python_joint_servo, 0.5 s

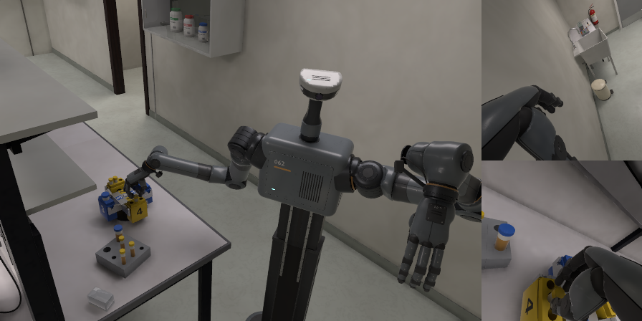R joints -29 11 69 102 41 -64 -15, 71 -723 160, 2 -3 -100, 60 -80 4, 19, tips 16 28 123, 25 64 124, 6 64 124, -14 43 56. L joints 54 93 -8 114 93 -96 39, 504 336 658, 0 0 -100, -100 0 0, 96, tips 17 13 122, 29 -106 123, 6 -107 125, -18 -107 121. Torso joints 916. Base. Camera 1189 210 1238, -79 -31 -53, -40 91 6
right.servo_j([-0.498, 0.200, 1.196, 1.787, 0.712, -1.118, -0.269])
right.gripper.move(0.019)
right.move_thumb(0.016, 0.028, 0.123)
right.move_index(0.025, 0.064, 0.124)
right.move_middle(0.006, 0.064, 0.124)
right.move_ring(-0.014, 0.043, 0.056)
left.servo_j([0.934, 1.623, -0.146, 1.994, 1.617, -1.673, 0.675])
left.gripper.move(0.096)
left.move_thumb(0.017, 0.013, 0.122)
left.move_index(0.029, -0.106, 0.123)
left.move_middle(0.006, -0.107, 0.125)
left.move_ring(-0.018, -0.107, 0.121)
torso.move(0.916)
base.move(0.000, 0.000, 0.000)

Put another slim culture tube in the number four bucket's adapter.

right.servo_j([-0.373, 0.153, 1.068, 1.977, 0.403, -1.251, 0.027])
right.gripper.move(0.046)
right.move_thumb(0.017, 0.015, 0.123)
right.move_index(0.026, 0.078, 0.124)
right.move_middle(0.006, 0.078, 0.124)
right.move_ring(-0.013, 0.040, 0.066)
left.servo_j([0.941, 1.620, -0.151, 1.993, 1.615, -1.677, 0.676])
